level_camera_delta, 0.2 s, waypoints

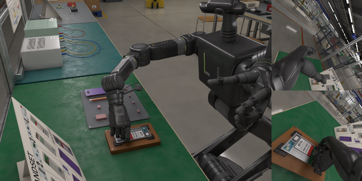R -47 646 787, -1 100 -2, 29 -2 -96, 12, tips 17 27 107, 17 66 108, 6 43 68, -10 41 61, -22 40 55. L 199 284 489, -96 15 -24, -26 -11 96, 96, tips 15 12 123, 21 -106 124, 4 -106 125, -13 -107 122, -28 -104 102. Base. Camera 665, 0 48 88, 100 0 0

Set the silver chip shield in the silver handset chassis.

R500500500500500500499t500500499i500499500m500500500r500500500l500500500 L500500500 B500500500
